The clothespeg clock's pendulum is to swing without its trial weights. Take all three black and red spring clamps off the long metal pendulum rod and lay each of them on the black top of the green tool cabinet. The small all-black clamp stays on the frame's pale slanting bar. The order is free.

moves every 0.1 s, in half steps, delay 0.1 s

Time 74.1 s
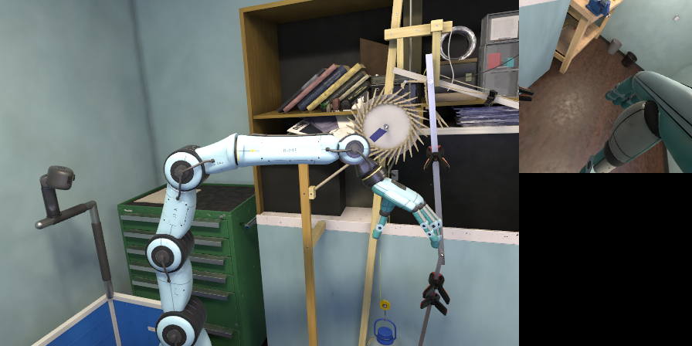C513 R585601471500600500592500461114t518487647i525624648m505625649r485625645l467623622e447550494

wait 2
Ri501500500r500488501l500497501
Ri502500500m502500500r500451492l502474508
Ri503500500r502430465l507437495
Rm502500500r503442437l509429462
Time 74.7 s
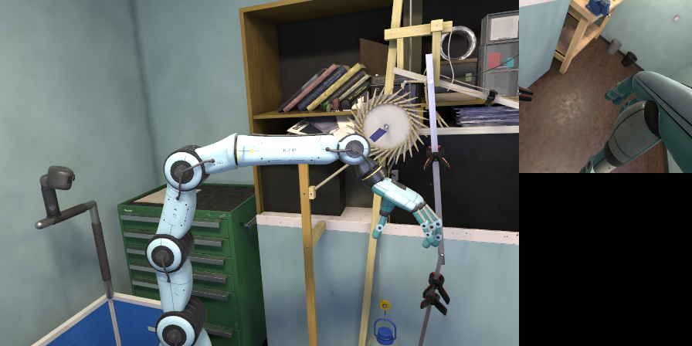C513 R585601471500600500592500461114t518487647i527624649m506625649r485590642l468605629e447550494

Rr503474445l506455446
Rl501488458
Rl500500484
Ri500499500r500500498l500501493
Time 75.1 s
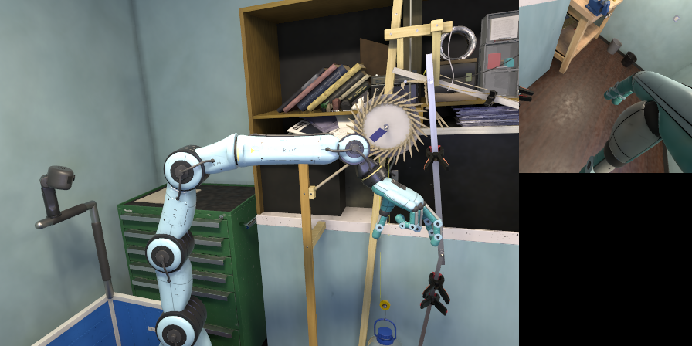C513 R585601471500600500592500461114t518487647i528624648m507625649r488548580l474545576e447550494

R508488512504500498500t500503501i500495501m500496500l501501496
R518468531511500495500t500505501m500495500
R533444551517498489500m500495500
R543426563522498486500t500503501i500497500
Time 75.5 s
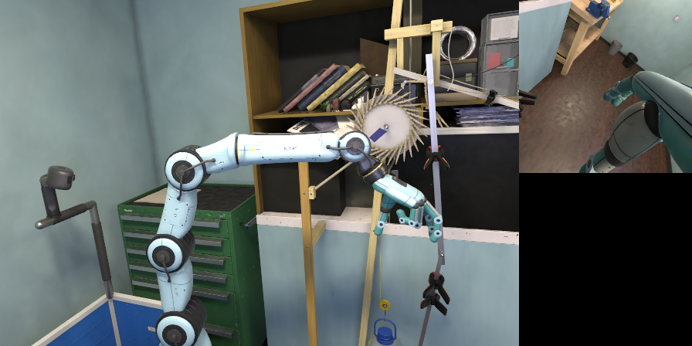C513 R586598474502600503592500461111t518491648i528619649m507621649r488548578l475546571e448550494

R551414566524498486500t500508502i500495501m500495500r500500498l500501498
R555406564527498486500t500501500i500501500m500499500r500500501l501500500
R557398554528498484500r500500501l500500501
R559396546528498484500i500502499l500500501
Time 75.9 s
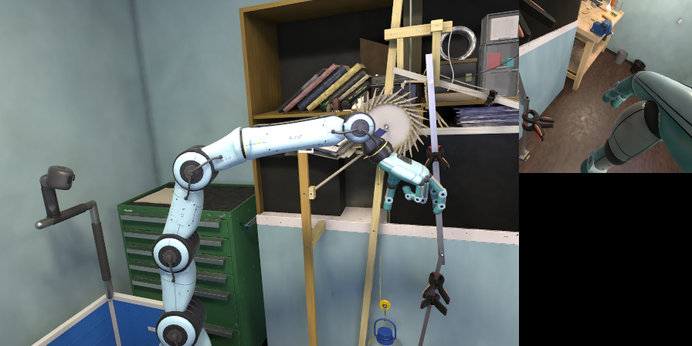C513 R595584485509598517592498461104t518496649i528618650m507617649r488548578l475547570e453551494

R558392535528498484500
R559390524528498484500
R559388515528498484500
R560388508528498484500
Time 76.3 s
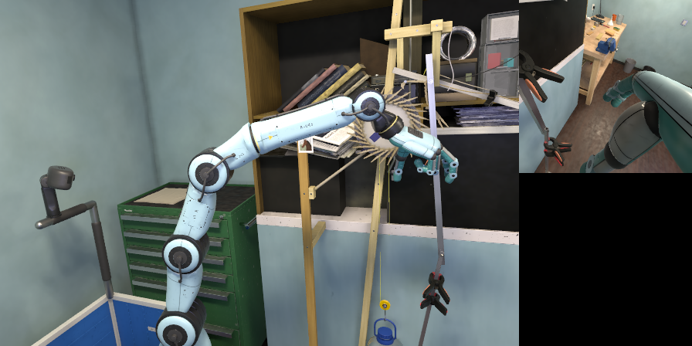C513 R606565492518593531592495462107t518493648i528618649m507618649r488548579l474547571e463553493

R562412525528500484500
R562450551528500484500
R555486573524498486500
R544506574520498487500
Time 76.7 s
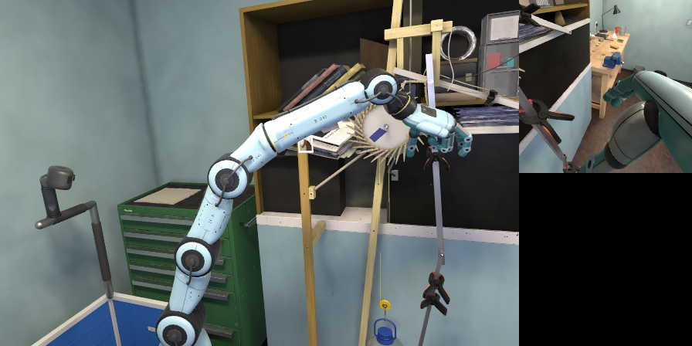C513 R616552498525586545592493461107t518493648i528618649m507618649r488548579l474547571e476557491

R527510553515500490500
R514506531
R504502512
R501502502502500499500
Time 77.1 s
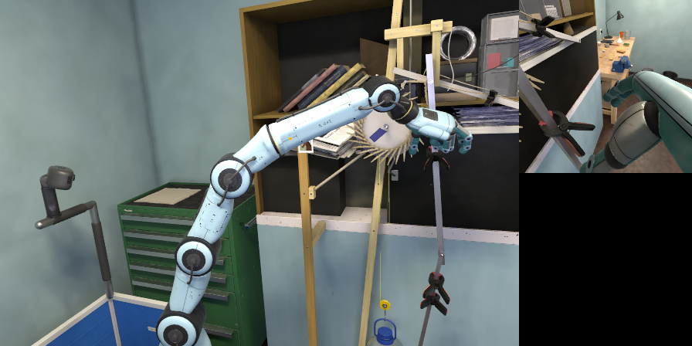C513 R621552507529581552592492461107t518493648i528618649m507618649r488548579l474547571e477558493

hold
hold
R506518512t500502500i500497500m500498500
R513538525t500505500i500494500m500495500
R519560537i500494500
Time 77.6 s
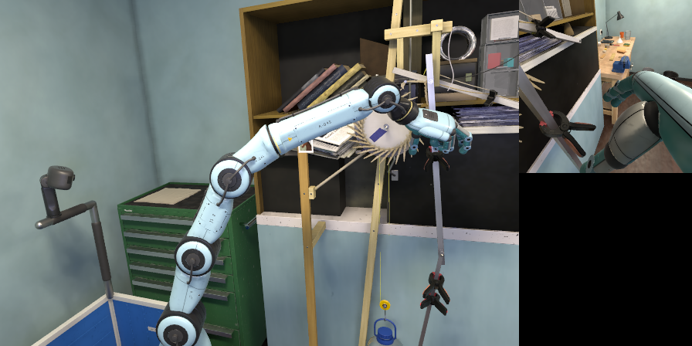C513 R621553507529580552592492461106t518494648i528617649m507618649r488548579l474547571e476557493

R520568544499502498500t500504500i500494500m500495500
R516560541501502497500t500504500i500494500m501495500
R515550533t500504500i500494500m501495500
R510532520t500504500i500494500m500495500
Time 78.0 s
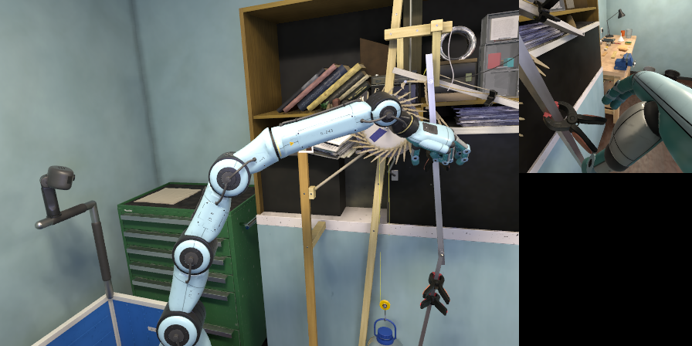C513 R624563514530580552592491461092t518500648i528609649m507611649r488548579l474547571e475557495

Rt500504500i500494500m500495500
Rt500504500i500494500m500495500
Rt500504500i500495500m500495500
Rt500504500i500495500m500495500
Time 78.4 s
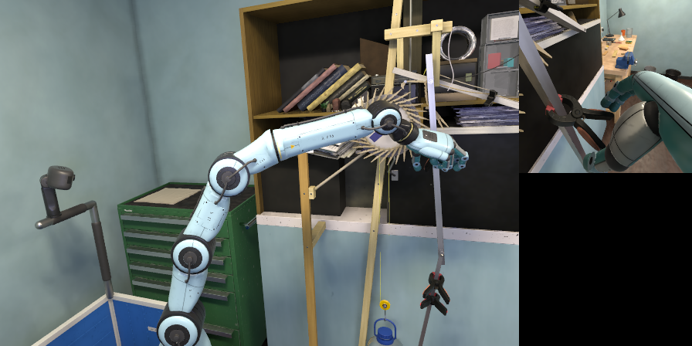C513 R626567516530580552591491461080t518505648i528601649m508605649r488548579l474547571e475557496

Rt500504500i500495500m500495500
Rt500504500i500495500m500495500
Rt500504500i500495500m500495500
Rt500504500i500495500m500495500
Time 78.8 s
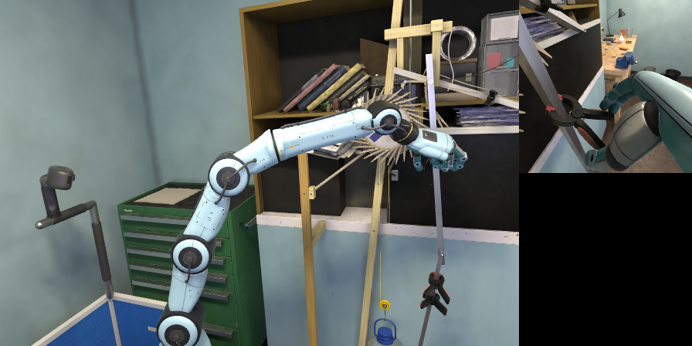C513 R626567516530580552591491461069t518509648i528595649m508598649r488548579l474547571e475557496

Rt500504500i500495500m500495500
Rt500504500i500495500m500495500
Rt500504500i500495500m500499500
Rt499500500i500495500
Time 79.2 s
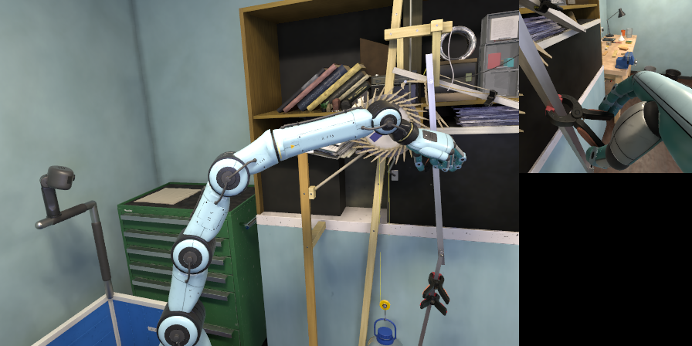C513 R626567516530580552591491461059t518514648i528589649m508593649r488548579l474547571e475557496

Rt500507499i500498499m500496499r500500499
Rt501521497i499493498m500490497r500500497l501500497
Rt502533494i499487497m499485496r500500496
Rt502534493i498485497m499484496l501501497
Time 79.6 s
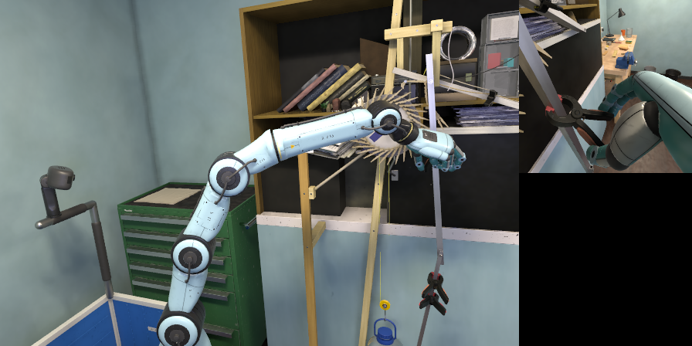C513 R626568516530580552591491461055t518516648i528587649m508591649r488548577l475547569e475557496

Rt502535493i498483497m499482496r500500497l501501497
Rr500500497
Rr500500497l500500497
Rt502536492m500483495r500501497l500500497
hold
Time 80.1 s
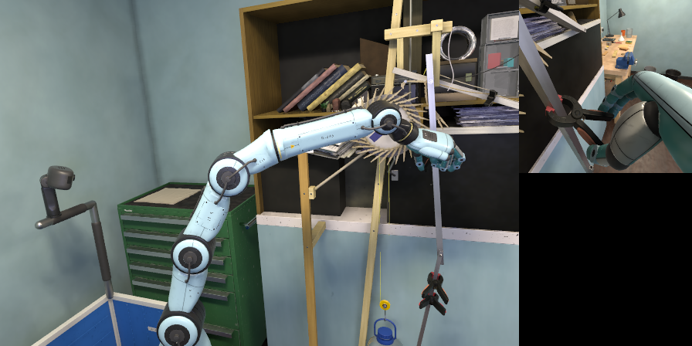C513 R626567516530580552591491460054t518516648i528586649m507590649r489548571l475548564e475557496

Rr500501497l500501497
hold
Rr499501497l500501498
hold
R497500495
R493498486r500502499l500501499
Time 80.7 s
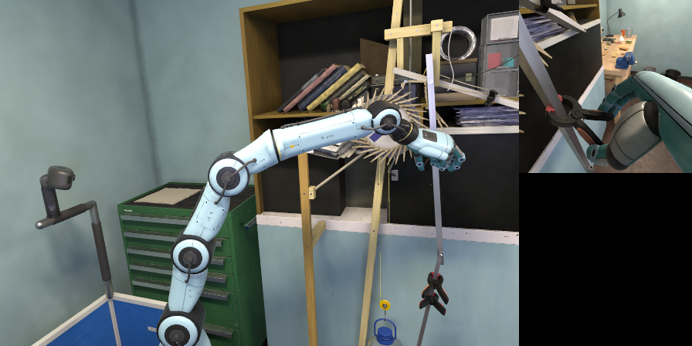C513 R626567516530580552591491460054t519516648i528586649m507590649r488549567l474549561e475557496

R488498472
R483496462
R469498448
R449498436500498500500
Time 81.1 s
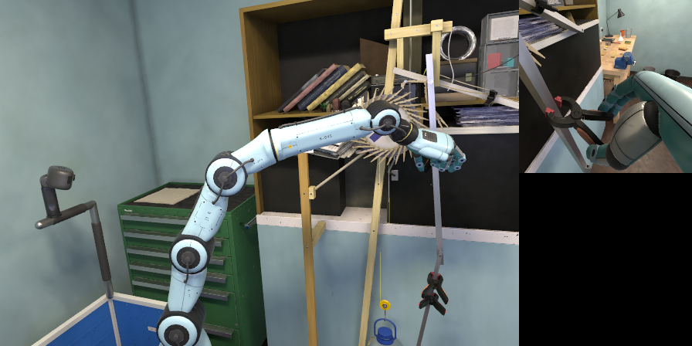C513 R624567512530580552591491461054t519516648i528586649m507590649r488551567l474550560e473557495

R421500442497494499500
R392508465496488500500
R375518492493484499500
R363522509493480499500
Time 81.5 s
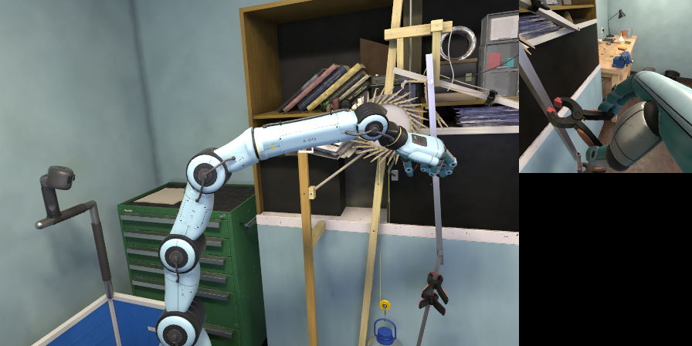C513 R610568504529580552593490464058t518514648i528587650m507593649r488551567l474550560e462553493

R361524519493478499500
R362524523492478502500
R362524528492478502500
R362526528492478502500
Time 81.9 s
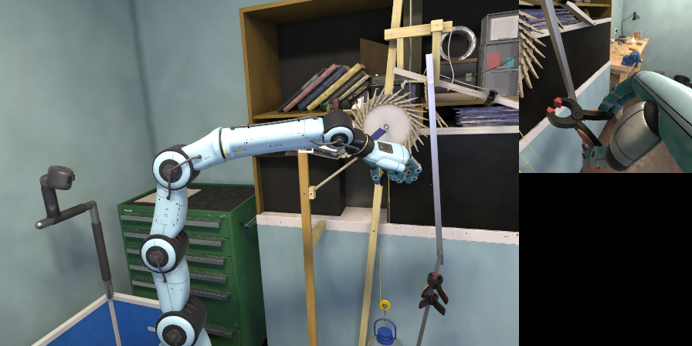C513 R587572507524582552596487476058t518514648i528587650m507593649r488551567l474550560e440549495

R363526531494478501500
R364526533494478501500
R363524536491478500500
R365524539491478500500
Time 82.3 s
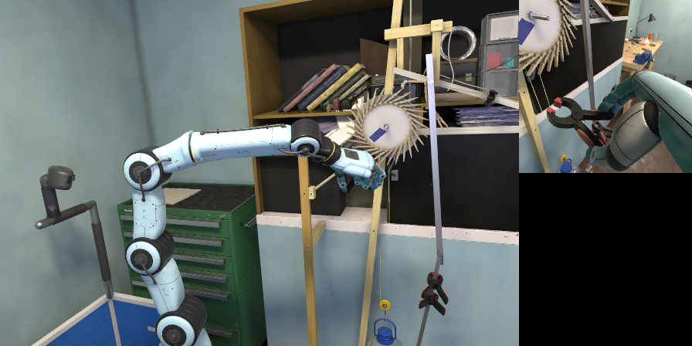C513 R564577512518584551598486488058t518514648i528587650m507593649r488551567l474550560e419549498

R365524544492478502500
R367524547494478501500
R370524553494478501500
R372524556494478501500
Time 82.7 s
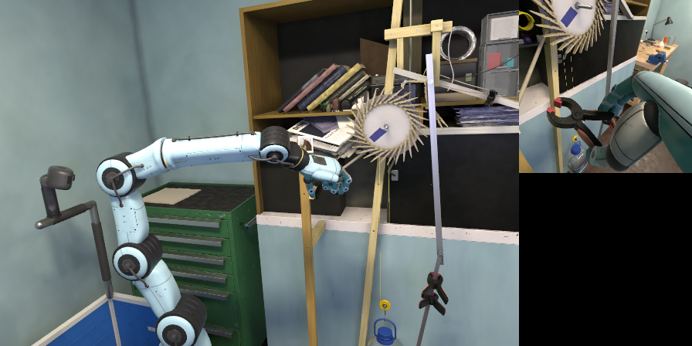C513 R541581519513586549599485500058t518514648i528587650m507593649r488551567l474550560e400552500

R373526564492478502500
R376526570492478502500
R382524578491478500500
R388522584493478499500
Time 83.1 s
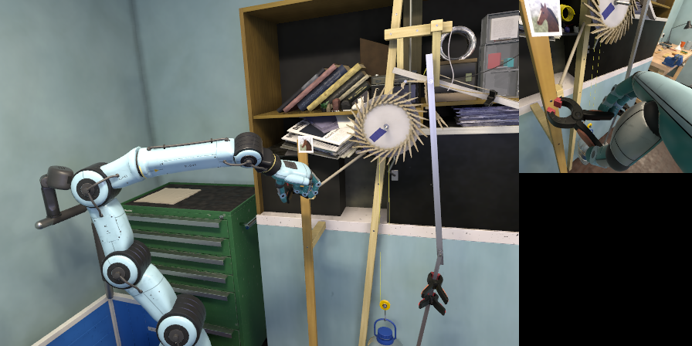C513 R520586530508588546598485513058t518514648i528587650m507593649r488551567l474550560e381558499

R397522593493478499500
R409520598494478501500
R418518604494478501500t501538492
R427518607496480500500
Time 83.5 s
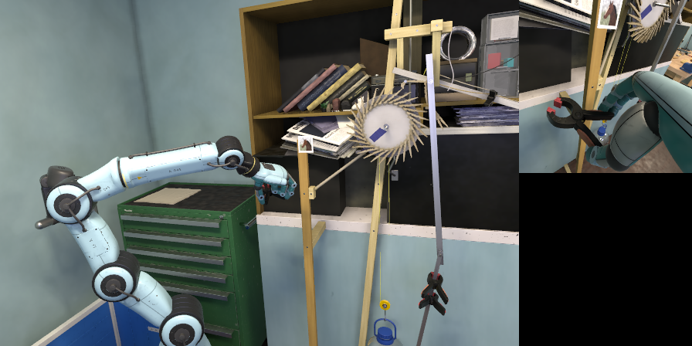C513 R503590545503590543596485525059t518513648i528587650m507593649r488551567l474550560e370564485

R431516607496480500500
R432516609496480500500
R432514609496480500500
R430516614496480500500
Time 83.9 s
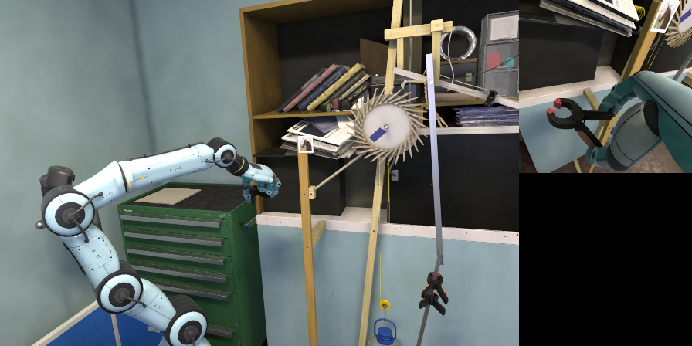C513 R491593562499592539592486536059t517513648i528587650m507593649r488551567l474550560e377564464

R427516618496480500500
R426518623496478500500
R422516625496478500500
R421516628496478500500
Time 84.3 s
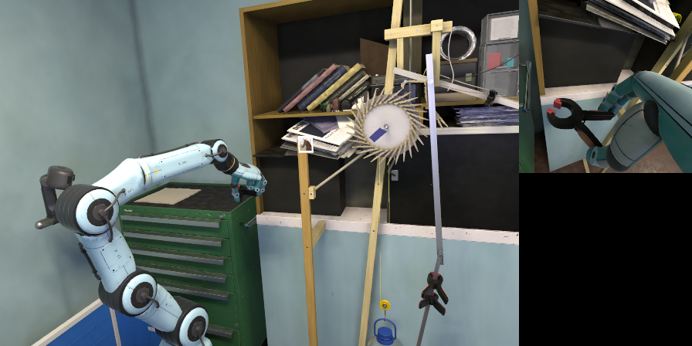C513 R480596581495593535587487547059t517513648i528587650m507593649r488551567l474550560e395562453

R420516626496478500500
R420516626496478500500
R420516626496478500500
R421516628496478500500
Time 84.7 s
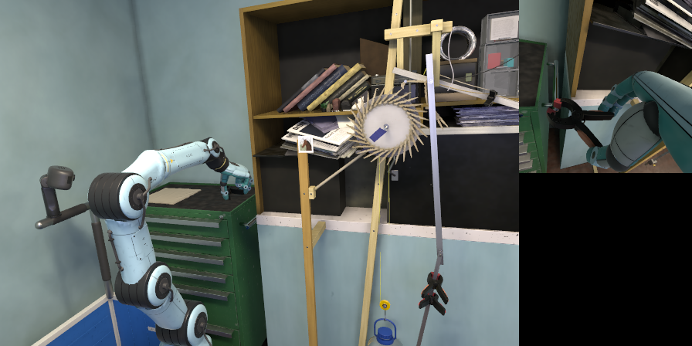C513 R466600601492595531581488557059t517513648i528587650m507593649r488551567l474550560e412557458

R421516628496478500500
R421516628494478501500
R421518628494478501500
R421518628494478501500
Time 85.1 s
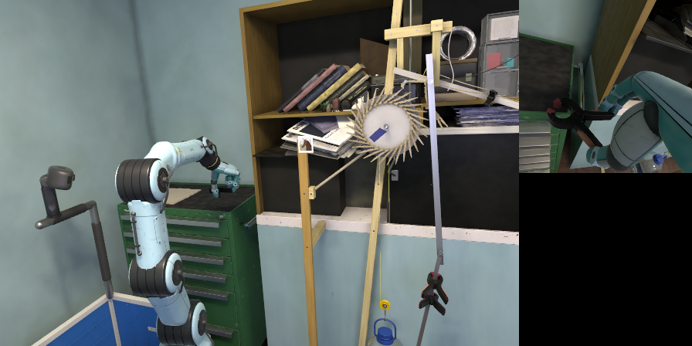C513 R454602621489596525573491567059t517513648i528587650m507593649r488551567l474550560e422552473

R421518628496478500500
R419516627496478500500
R419516627496478500500t503539492
R419516627496480500500
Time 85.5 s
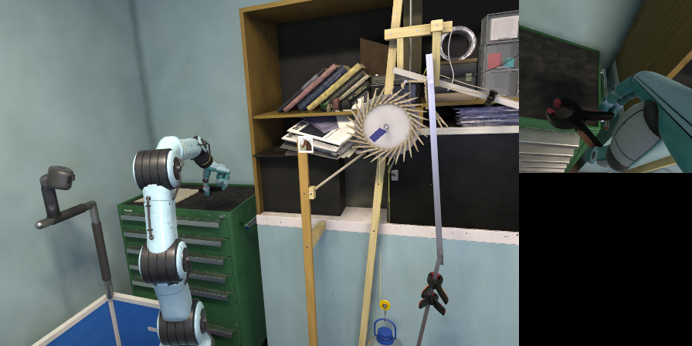C513 R441605641487597520564493576059t517513648i528587650m507593649r488551567l474550560e426550493

R421518628496480500500
R421518628496480500500
R421518628494478501500
R421520628494478501500
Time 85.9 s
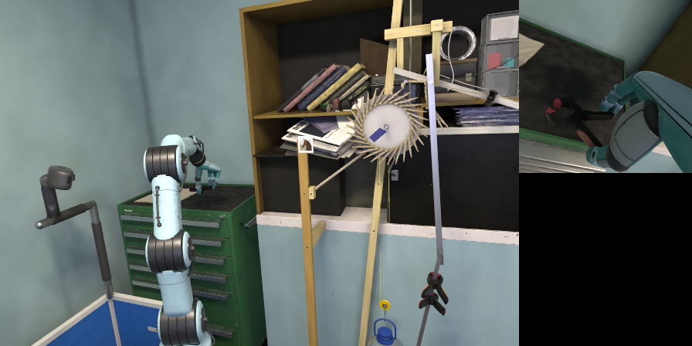C513 R428608661486598514555496583059t518513648i528587650m507593649r488551567l474550560e426551514

R421524628496478500500
R427538625496480500500
R434554621496482500500
R450572609498488501500
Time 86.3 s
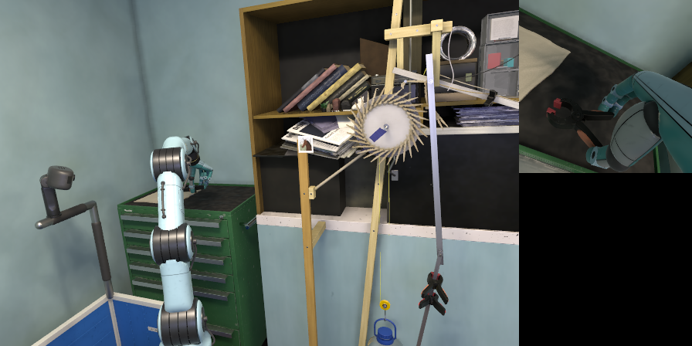C513 R415613681485599508544499590059t518513648i528587650m507593649r488551567l474550560e424556536

R465588594
R478588572
R488578551
R495554530
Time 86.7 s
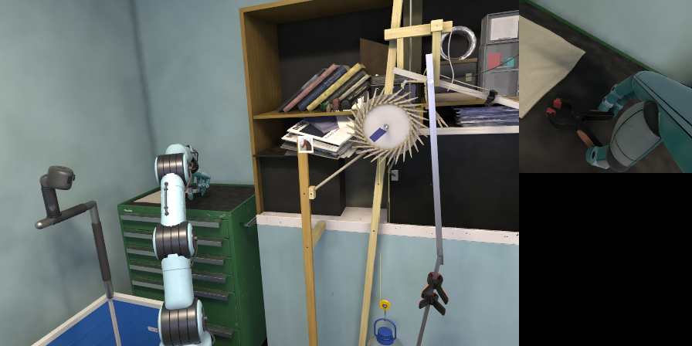C513 R410627696484599506541501591059t518513648i528587650m507593649r488551567l474550560e421563553

hold
R499512507
hold
hold
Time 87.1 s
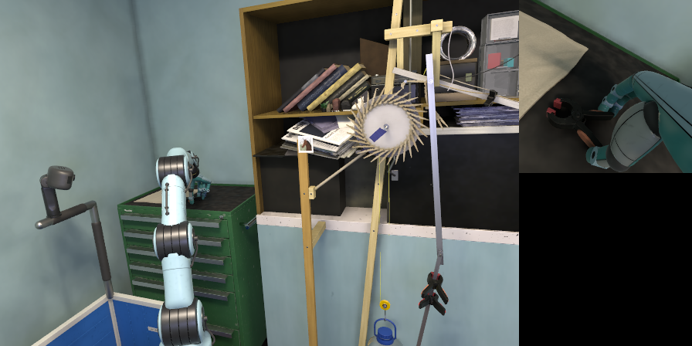C513 R409632698484598507541500591059t518513648i528587650m507593649r488551567l474550560e421566557

hold
R500500500500498500500t504539492i498482495m500480494
R500504500
R500508500
R500512500
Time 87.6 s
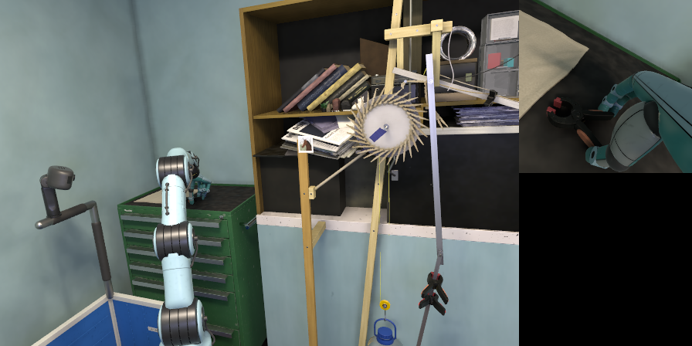C513 R409632699484598507540500592059t519513648i528587649m508593649r488551567l474550560e421566557

R500512500
R500512500
R500512500
R499514498
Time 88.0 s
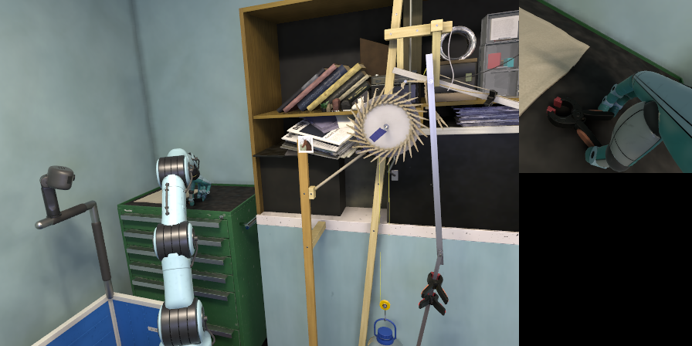C513 R409634699484598507540500592059t519513648i528587649m508593649r488551567l474550560e421566558

R500500500
hold
R500498500
hold
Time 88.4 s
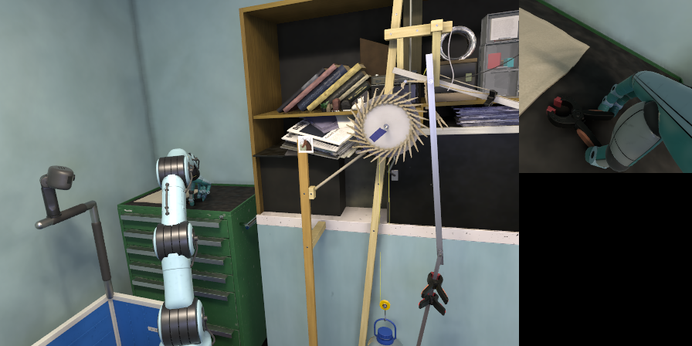C513 R409634699484598507540500592059t519513648i528587649m508593649r488551567l474550560e421566557

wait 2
Rt501526497i499488498m500487497
Rt500506500i500497500m500497500
Rt500501500i499500500m500499500
Ri500502500m500496499
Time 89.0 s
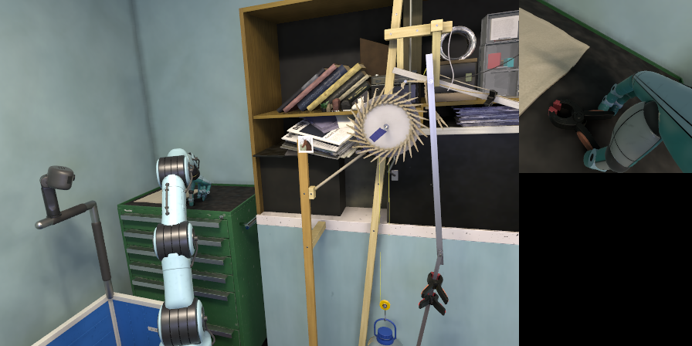C513 R409634699484598507540500592067t520508648i528586649m508598650r488551567l474550560e421566557

Rt500503500i500504500
Rt500503500i500503500m500497499
Rt499500500i500504500m500500499
Rt499499499i500510500m499503499r500500503l501498504
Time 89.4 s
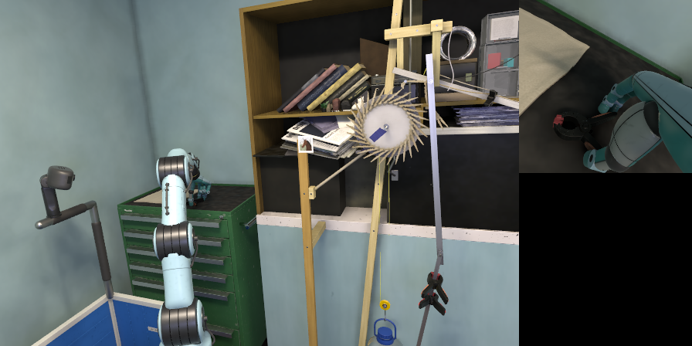C513 R409634699484598507540500592068t520507648i528589649m508598649r488551567l474550560e421566557

Rt498498500i500513500m499508500r500499505l500498504
Rt498495500i500514500m499512500r500496506l501498507
Rt499493500i500512500m500511500r500498506l500499504
Rt500492500i500511500m500511500r500500504l500500504
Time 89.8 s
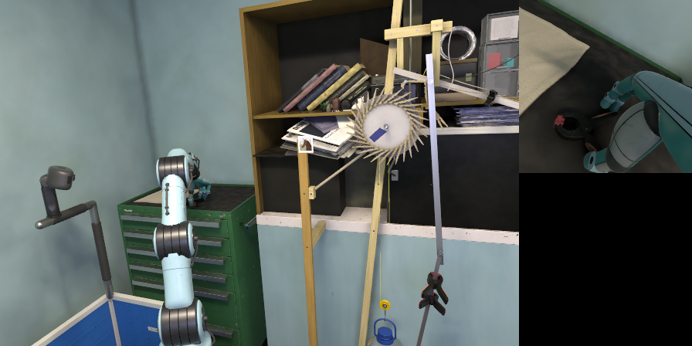C513 R409634699484598507540500592082t518504648i528603649m507606649r488549572l474548565e421566558

Rt500491500i500511500m500509500r500501504l500500502
Rt500493500i500508500m500507500l501500502
Rm500503500
R499500498r500499502l501500501
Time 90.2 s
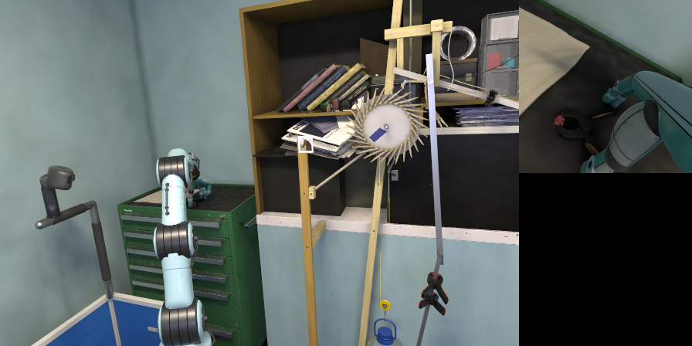C513 R409634699484598507540500592106t518494648i528617649m507619649r488549577l474547569e421566558

Rm500499500l500499501
hold
R500500500
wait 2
R502466499
R504434494500502500500
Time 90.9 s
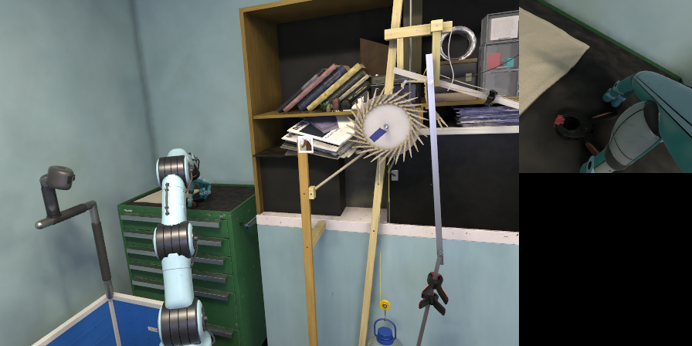C513 R409634699484598507540500592108t518492648i528618649m507619649r488548579l474546571e421566557

R516410469500504500500
R532414439500508500500
R548440408501512502500
R558468390502516504500
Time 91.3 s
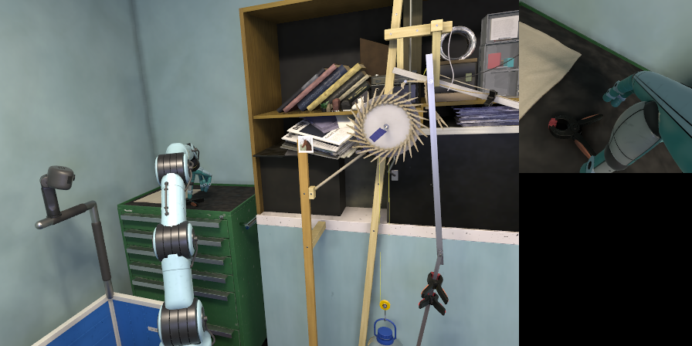C513 R413621693484598508543500590108t518492648i528618649m507619649r488548579l474546571e422563553

R566494379502520504500
R569502375501520502500
R568504373499520503500
R568504373499520503500
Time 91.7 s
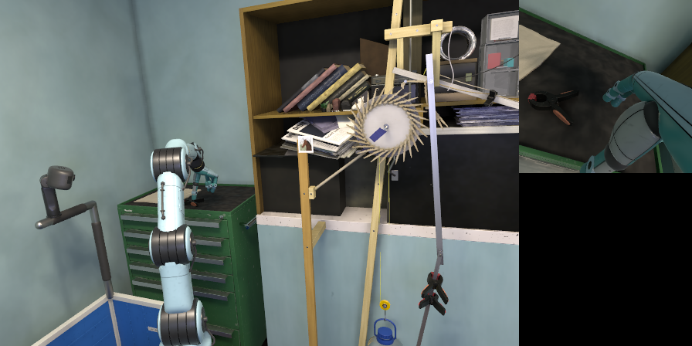C513 R423619673483598511552499585108t518492648i528618649m507619649r488548579l474546571e425555533

R567506372499520503500
R565506373501520502500
R568506373499520503500
R568506373499520503500
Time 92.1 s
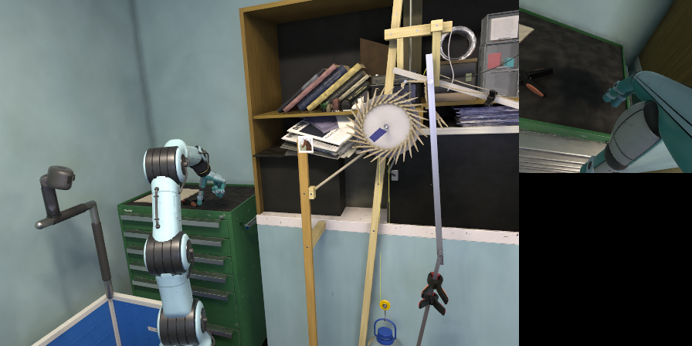C513 R434620652482597514562500579108t518492648i528618649m507619649r488548579l474546571e427551512

R569506375499520503500
R568506373500520500500
R569508375500520500500
R569508375499520503500
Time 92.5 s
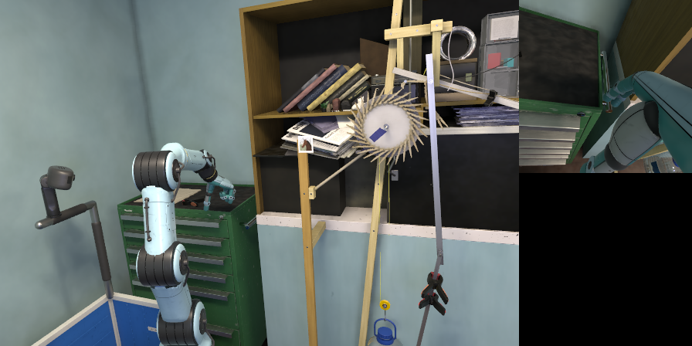C513 R446621631482597517570500571108t518492648i528618649m507619649r488548579l474546571e426551492

R569510375499520503500
R569510375499520503500
R569512375499520503500
R569514375501520502500
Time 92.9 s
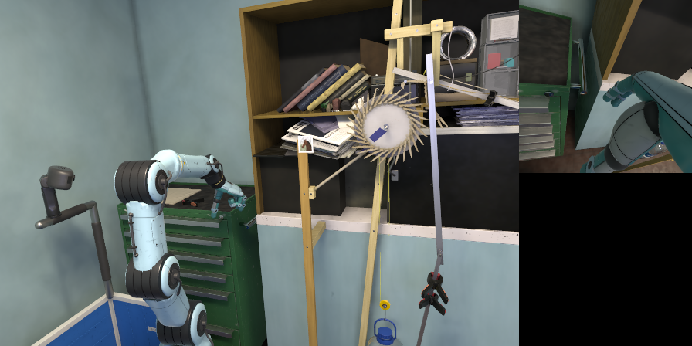C513 R457622610482596520578501563108t518492648i528618649m507619649r488548579l474546571e421553474

R570514377501520502500
R572516376500520500500
R572518378498522501500
R572522378498522501500
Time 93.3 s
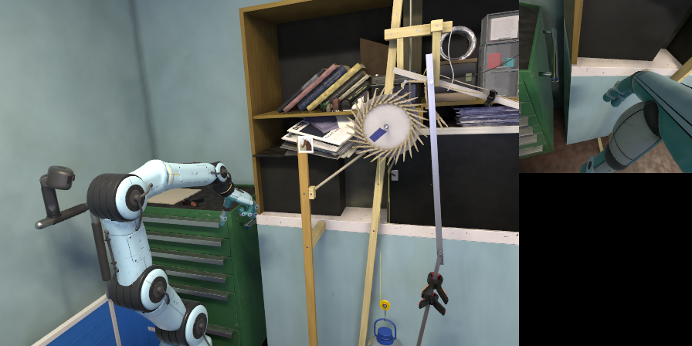C513 R469625590483596524584502553108t518492648i528618649m507619649r488548579l474546571e410558460

R573526380499522503500
R573530380499520503500
R574534381499520503500
R578536384498520501500
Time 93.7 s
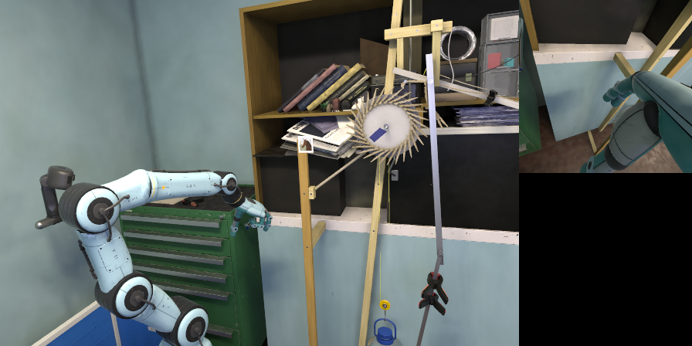C513 R481629570484595526590504543108t518492648i528618649m507619649r488548579l474546571e394562458

R586536391498520501500
R593534396498520501500
R603532403501522502500
R608528407501522502500
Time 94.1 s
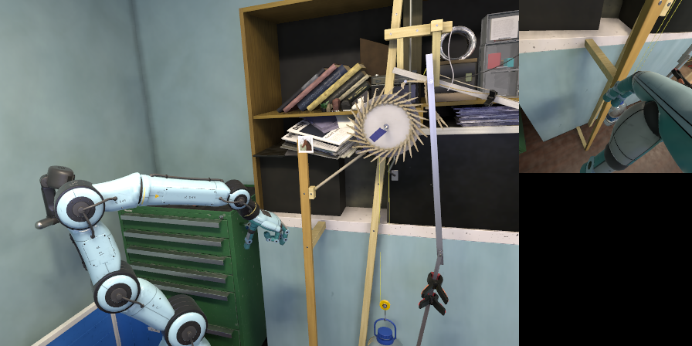C513 R495635552485595529594505533108t518492648i528618649m507619649r488548579l474546571e381563471

R614526411499522503500
R617524416498520501500
R621522420498520501500
R623520424500520500500
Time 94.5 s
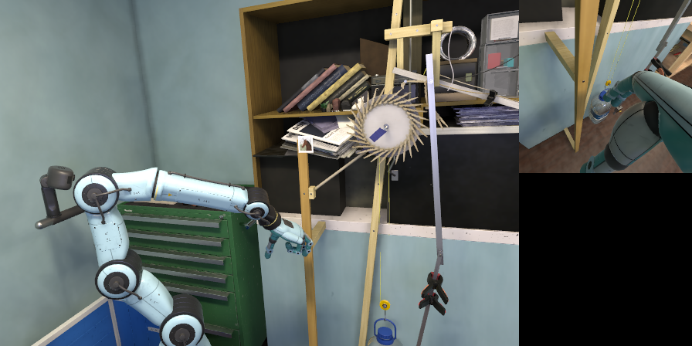C513 R514640538487594531597507521108t518492648i528618649m507619649r488548579l474546571e387559488

R624518426501522502500
R627518428501522502500
R628516430499522503500
R630516434499520503500
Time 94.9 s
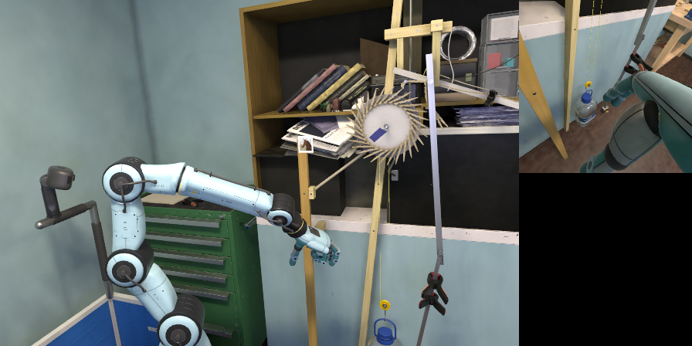C513 R534642526489593534599508510108t518492648i528618649m507619649r488548579l474546571e404555496

R631514436501520502500
R632514437501520502500
R633514439501522502500
R634512441501522502500
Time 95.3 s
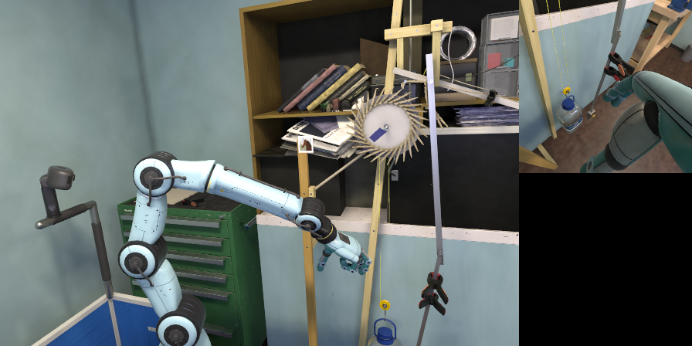C513 R555645515490593536599511499108t518492648i528618649m507619649r488548579l474546571e425553497

R634510441500522500500
R635510443500520500500
R635512443501520502500
R635512443501520502500
